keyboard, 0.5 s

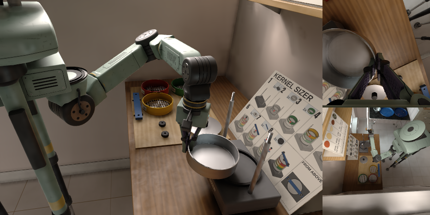R 90 455 503, -2 100 1, -94 -2 35, 3. Base. Camera 593, 1 54 84, 100 -1 0

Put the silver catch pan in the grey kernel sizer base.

> d71 f10 w11 j1 x3
